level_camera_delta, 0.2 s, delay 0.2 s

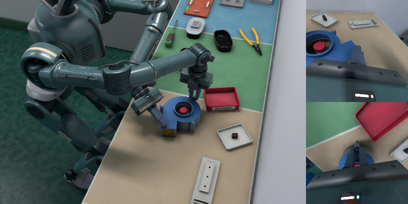R 139 991 889, -1 100 0, 90 1 -44, 14. L 17 992 760, 59 46 -66, -75 0 -66, 0. Base. Camera 1062, -2 76 65, 100 2 0

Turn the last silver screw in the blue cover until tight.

R501500499500397500500 L500504500501500501500 B500500500
